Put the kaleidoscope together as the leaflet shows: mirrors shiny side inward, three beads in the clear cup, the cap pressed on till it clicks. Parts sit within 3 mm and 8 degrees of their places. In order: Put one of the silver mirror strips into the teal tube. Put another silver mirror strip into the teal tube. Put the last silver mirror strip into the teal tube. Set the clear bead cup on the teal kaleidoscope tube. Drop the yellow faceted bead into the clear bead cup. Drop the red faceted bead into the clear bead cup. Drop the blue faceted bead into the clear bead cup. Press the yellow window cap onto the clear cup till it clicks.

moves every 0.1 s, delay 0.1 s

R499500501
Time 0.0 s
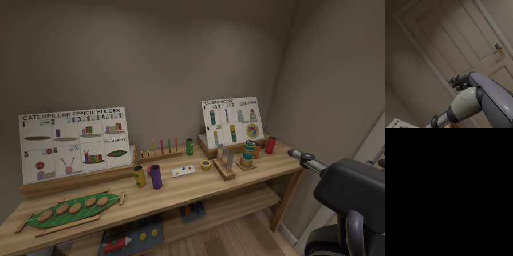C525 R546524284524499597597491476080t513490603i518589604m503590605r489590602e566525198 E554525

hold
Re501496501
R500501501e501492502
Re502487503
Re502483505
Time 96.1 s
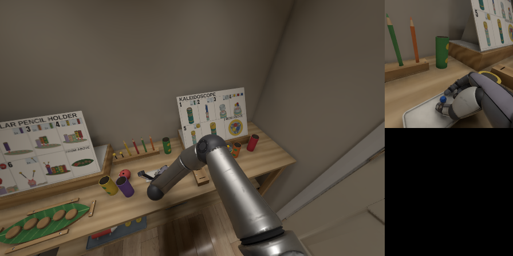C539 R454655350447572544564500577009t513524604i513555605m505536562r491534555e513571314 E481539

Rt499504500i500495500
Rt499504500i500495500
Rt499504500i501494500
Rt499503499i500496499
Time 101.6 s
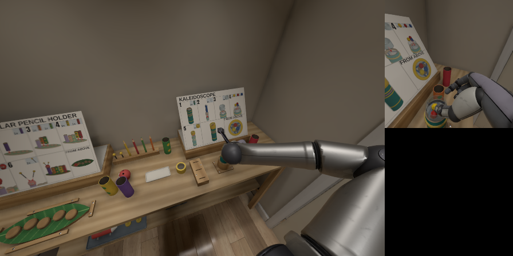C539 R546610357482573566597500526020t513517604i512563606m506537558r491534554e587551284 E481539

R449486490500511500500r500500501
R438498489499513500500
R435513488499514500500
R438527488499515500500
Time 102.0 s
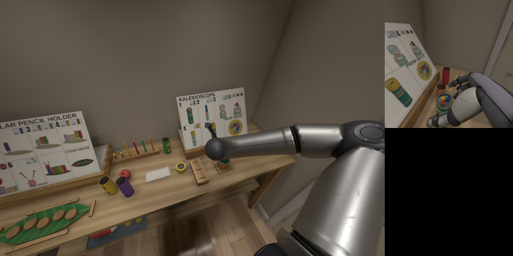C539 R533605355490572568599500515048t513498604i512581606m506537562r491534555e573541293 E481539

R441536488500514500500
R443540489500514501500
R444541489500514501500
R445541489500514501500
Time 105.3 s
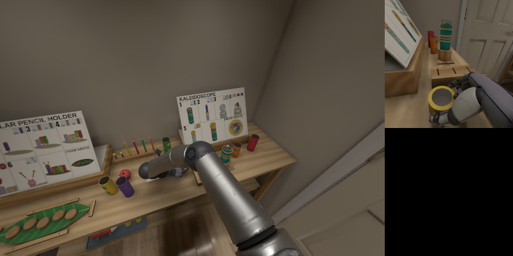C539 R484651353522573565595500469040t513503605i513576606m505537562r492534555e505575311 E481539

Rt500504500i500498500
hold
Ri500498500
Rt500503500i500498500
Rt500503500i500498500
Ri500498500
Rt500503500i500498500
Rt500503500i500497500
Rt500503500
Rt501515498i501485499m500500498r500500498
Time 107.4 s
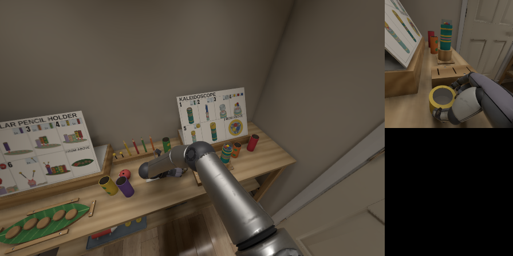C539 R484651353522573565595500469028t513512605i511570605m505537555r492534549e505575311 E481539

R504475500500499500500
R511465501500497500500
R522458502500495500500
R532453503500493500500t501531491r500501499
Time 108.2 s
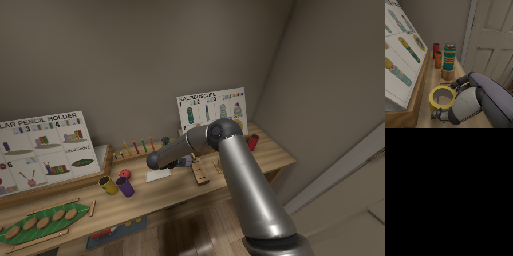C539 R496629354514573567598500480029t512512605i511570606m505538553r492536546e521554313 E481539

R544450503500490500500
R545451504500490500500
R548456504500490499500
R553464505500490499500
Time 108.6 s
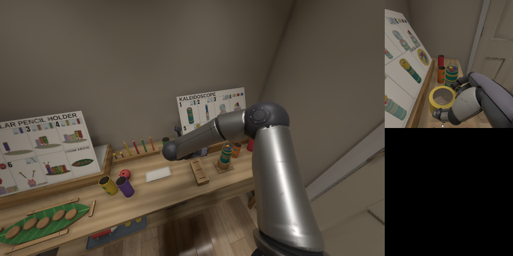C539 R511613356506573568600500492029t512512604i511570606m505538553r492536546e540540307 E481539

R557474505500489499500
R559484505500490499500
R555494504500491499500
R547500503500493499500
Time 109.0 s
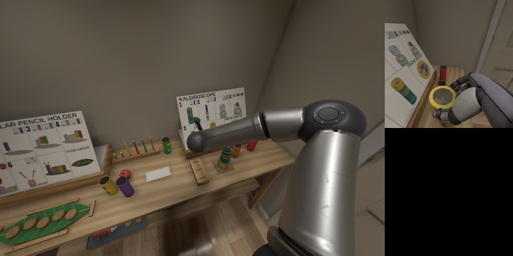C539 R529603357498573568600499504029t512512604i511570606m505538553r492536546e562535296 E481539

R534506502500494500500t501531491
R521510501e523515491
R509511500
R503508500
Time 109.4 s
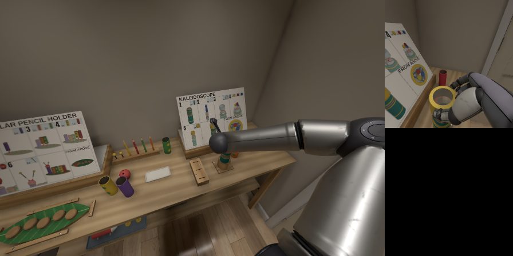C539 R542604358493573568599499512029t511512604i511570606m505538553r492536546e576540289 E481539

hold
hold
hold
hold
R499501500500500499500
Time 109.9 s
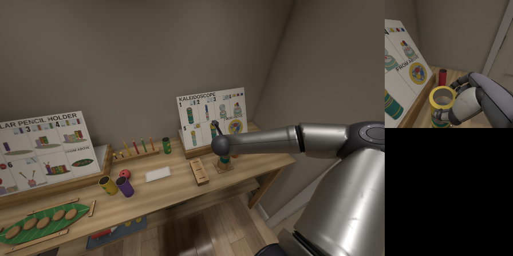C539 R543606358493573568599499512029t510512604i511570606m505538553r492536546e577541289 E481539

R499502500
R499504500
R499505499
R498506499501500499500
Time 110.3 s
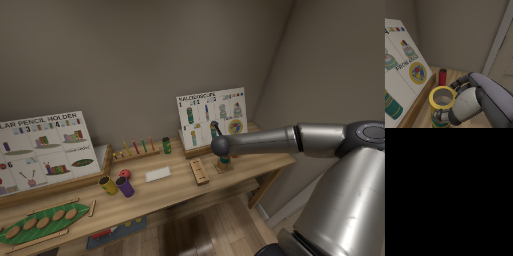C539 R543607359493573568599498512029t510512604i511570606m505538553r492536546e577541290 E481539

R496506499501500497500
R494505499501500495500
R493504499501500494500
R494505499501500494500
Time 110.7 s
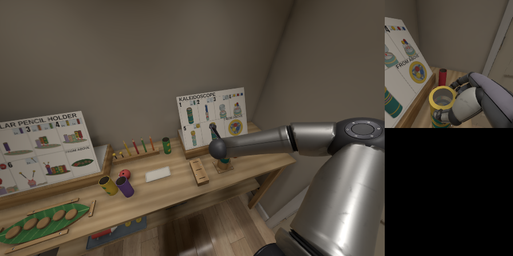C539 R542609358496573568599495512029t510512604i511570606m505538553r492536546e574541292 E481539

R494505498501500494500
R496505499
R498504499500500497500
R501503500
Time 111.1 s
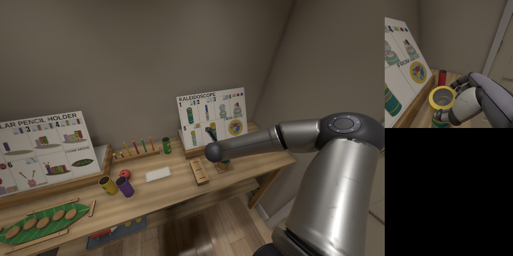C539 R541611358500573569599489512029t510512604i511570606m505538553r492536546e570540295 E481539

R503502500
R505500500
R505499500
R506500500500500501500
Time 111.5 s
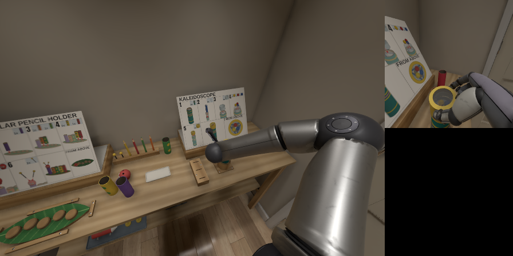C539 R542612359501573569599488512030t510512604i511570606m505538553r492536546e570541296 E481539

R506500500500500502500
R505500500500500503500
R504501500500500504500
R502502500499500505500
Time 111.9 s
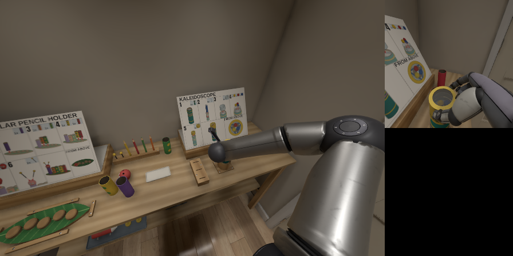C539 R544612359499573568599490512030t511511604i511569605m505538553r492536546e572541294 E481539

R501504499499500506500
R499505499499500505500
R497506499500500504500
R496506499
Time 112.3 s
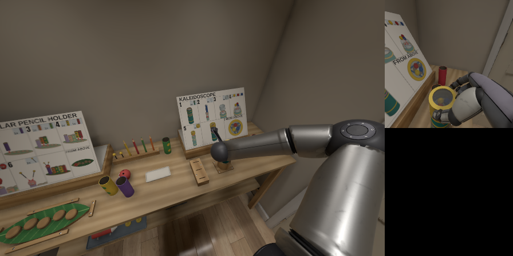C539 R544614359494573568599497512030t511511604i511569605m505538553r492536546e575543293 E481539

R497506499
R498507499
R500509500
R500510500
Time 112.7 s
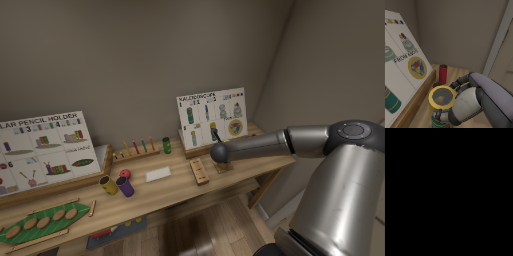C539 R543615359493573568599498512030t512511604i511569605m505538553r492536546e575544294 E481539

R500512501
R500513501
R500515501
R500500502499500500500t501532491i504469492
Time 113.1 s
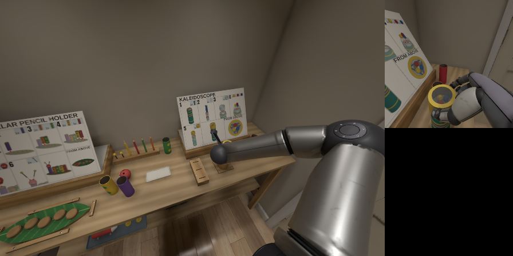C539 R543616359493572569599498512030t514511604i512569606m505538553r492536546e575544295 E481539

hold
hold
hold
hold
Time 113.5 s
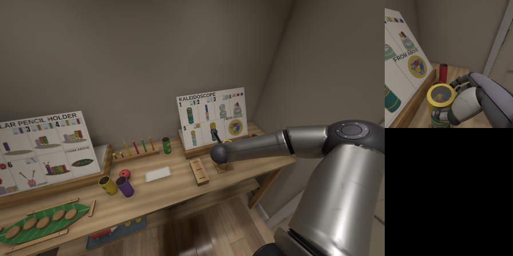C539 R543616359493573568599498513030t514511604i513569606m505538553r492536546e575544294 E481539

hold
hold
hold
R499499500499500499500t501522496i501479497
Rt500505500i500495500
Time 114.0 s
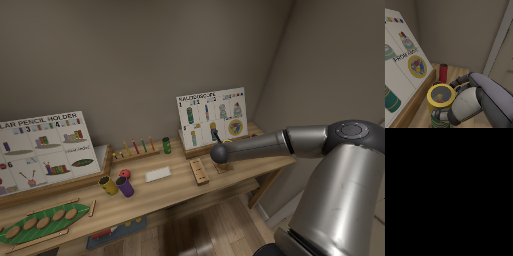C539 R543616359493573568599498512030t514511604i513569606m505538553r492536546e574544294 E481539

Rt500499500i500501500
R499500499t500498500i501502500
Rt500497500i501503500
Rt500494500i500505500m500500501r500500501
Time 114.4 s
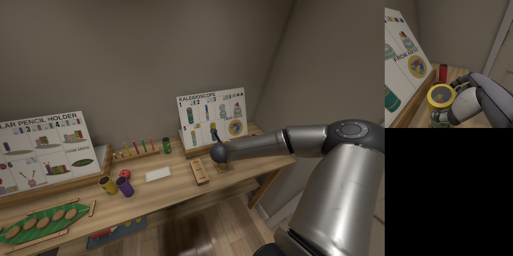C539 R543616359493573568599498512033t514509605i513572606m505538553r492536546e574543294 E481539

Rt500491500i500508500m500499504r500499504
Rt499494500i499505500r500498506
Ri499500500m500498506r500498506
Rt499500500m500498506r500499505
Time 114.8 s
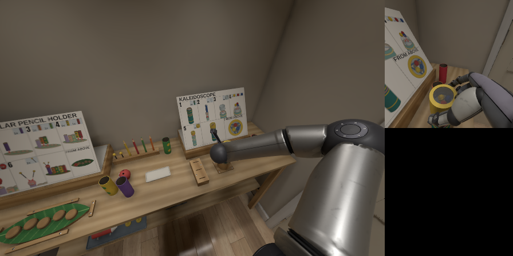C539 R543616359493573568599498512044t514501605i513579606m505537556r492534550e574543294 E481539

Rm500499506r500500503
Rt500501500m500501505
Rm500502505
Rm499502505
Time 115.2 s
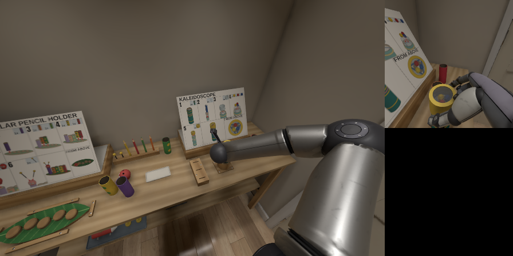C539 R543615359493573568599498512042t513501605i512577606m506535561r492534555e574543294 E481539

R500498500m499502504
R500490499
R500480496
R500471492m500501500
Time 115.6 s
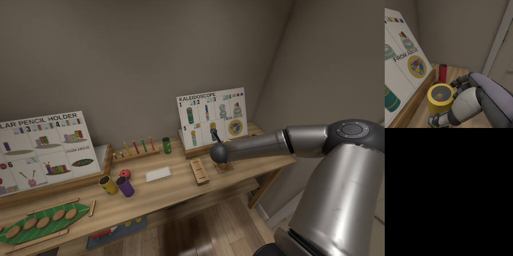C539 R543615358493573568599498512043t513501605i512577606m505537565r492534555e575543294 E481539

R501463487m501499497
R501457482m501499496
R502454478500501500500e521495471
R501456478e524506476
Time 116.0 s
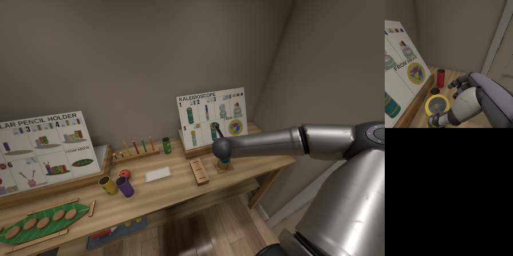C539 R544604355493573568599498512043t513501605i512577606m505537564r492534555e578540287 E481539

R501462480e524516483
R500471485500500500500e519517489
R500480490e513514493
hold
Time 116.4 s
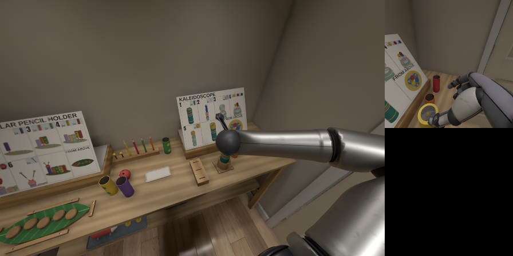C539 R544591348493573568599498512043t513501605i512577606m506537562r492534555e586543280 E481539

R499495497
R499498499
hold
hold
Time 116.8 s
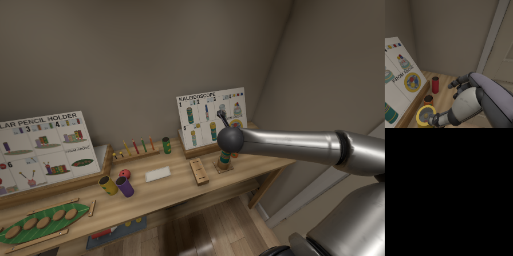C539 R544588347493573568599498512043t513501605i512577606m506537562r492534555e587545279 E481539

hold
hold
R498499500
hold
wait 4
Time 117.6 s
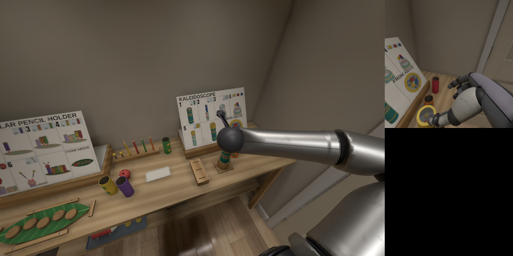C539 R544588347493573568599498512043t513501605i512577606m506537562r492534555e587544279 E481539

hold
hold
hold
hold
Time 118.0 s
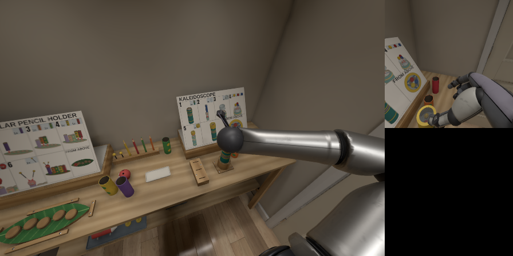C539 R544588347493573568599498512043t513501605i512577606m506537562r492534555e587544279 E481539

hold
hold
hold
hold
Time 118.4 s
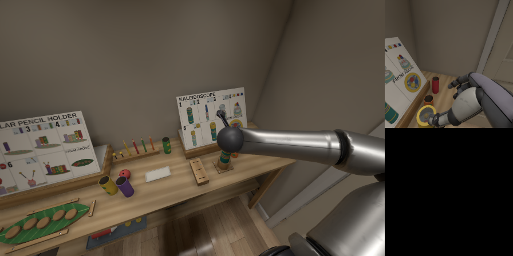C539 R544588347493573568599498512043t513501605i512577606m506537562r492534555e587544279 E481539

done
